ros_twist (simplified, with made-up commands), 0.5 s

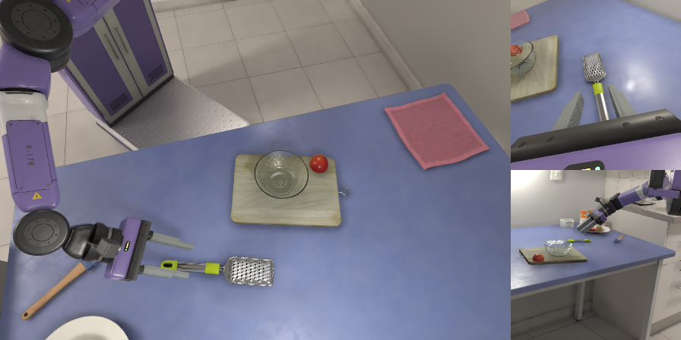R 779 -496 73, 66 42 -63, 54 -84 0, 48. Camera 962 -493 704, -28 37 -89, 79 61 1

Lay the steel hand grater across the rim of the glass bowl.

twist: {linear: {x: 0.004, y: -0.005, z: -0.023}, angular: {x: 0.00, y: 0.01, z: 0.05}}
gripper: {position: 0.048}
